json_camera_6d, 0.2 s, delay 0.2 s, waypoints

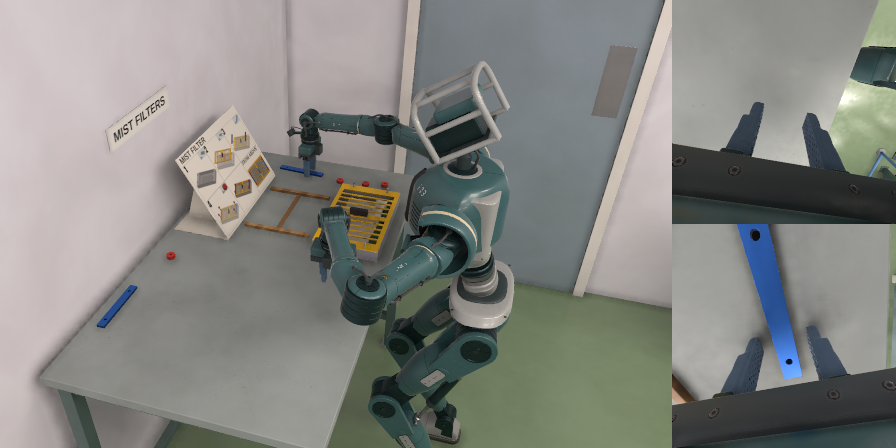R -97 -202 2312, -2 82 57, 34 -53 77, 48. L -5 146 1647, 2 76 65, 96 17 -22, 44. Base. Camera 1171, 2 -82 -57
{"right": {"position": [-0.097, -0.202, 2.312], "rotation": [-0.939, -0.213, 0.270, 0.343, -0.531, 0.775], "gripper": 0.048}, "left": {"position": [-0.005, 0.146, 1.647], "rotation": [0.279, -0.631, 0.723, 0.960, 0.170, -0.222], "gripper": 0.044}, "base": [0.000, 0.000, 0.000]}

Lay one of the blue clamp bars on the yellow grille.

{"right": {"position": [-0.097, -0.202, 2.312], "rotation": [-0.941, -0.211, 0.265, 0.338, -0.534, 0.775], "gripper": 0.012}, "left": {"position": [-0.004, 0.147, 1.647], "rotation": [0.282, -0.630, 0.724, 0.959, 0.178, -0.218], "gripper": 0.044}, "base": [0.000, 0.000, 0.000]}
